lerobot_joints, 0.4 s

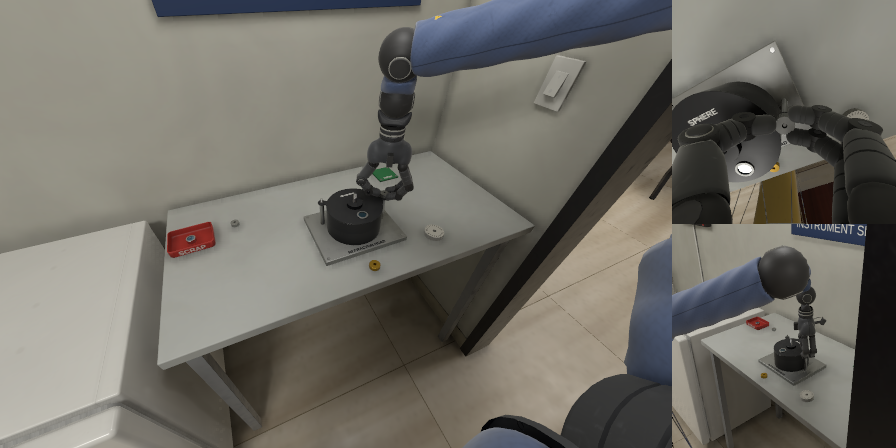R joints 125 44 -127 112 -71 18 -97, 713 -303 101, 0 0 -100, -34 -94 1, 11, tips 0 -20 158, 15 13 159, -15 14 159. Torso joints 588. Base. Head -13 43. Camera 137 -26 569, 71 -17 -68, -23 -97 0
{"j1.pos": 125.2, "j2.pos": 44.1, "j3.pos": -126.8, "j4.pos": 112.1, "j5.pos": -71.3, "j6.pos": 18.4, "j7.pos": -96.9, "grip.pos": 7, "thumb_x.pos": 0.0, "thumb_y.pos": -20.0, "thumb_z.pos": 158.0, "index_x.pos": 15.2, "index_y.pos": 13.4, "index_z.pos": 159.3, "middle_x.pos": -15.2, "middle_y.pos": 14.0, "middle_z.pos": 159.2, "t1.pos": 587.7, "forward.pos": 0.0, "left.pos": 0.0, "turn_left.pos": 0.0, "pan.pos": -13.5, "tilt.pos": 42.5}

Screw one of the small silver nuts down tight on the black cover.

{"j1.pos": 123.7, "j2.pos": 44.6, "j3.pos": -124.5, "j4.pos": 111.7, "j5.pos": -73.3, "j6.pos": 17.7, "j7.pos": -53.7, "grip.pos": 0, "thumb_x.pos": 0.0, "thumb_y.pos": -5.7, "thumb_z.pos": 150.1, "index_x.pos": 15.2, "index_y.pos": 1.7, "index_z.pos": 152.6, "middle_x.pos": -15.2, "middle_y.pos": 2.3, "middle_z.pos": 152.6, "t1.pos": 587.7, "forward.pos": 0.0, "left.pos": 0.0, "turn_left.pos": 0.0, "pan.pos": -13.4, "tilt.pos": 42.5}
